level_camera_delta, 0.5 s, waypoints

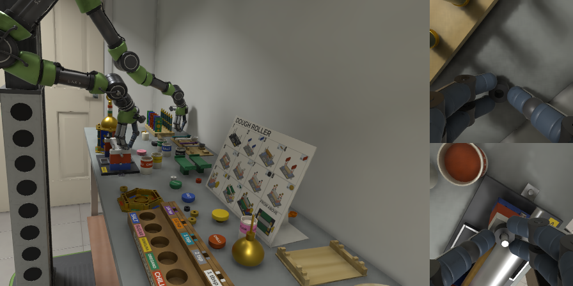R -305 344 1120, 0 100 0, -47 0 -88, 11, tips 0 -14 146, 12 14 147, -12 14 147. L -172 423 1806, 0 100 -1, 46 1 89, 10, tips 0 14 146, 12 -13 147, -12 -12 147. Base. Camera 456, 3 26 96, 100 -10 0

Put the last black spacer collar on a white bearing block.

R539477477484513509515t500492500i500508500m500508500 L500416488501496499490t500498499i500502499m500501499 B500500500
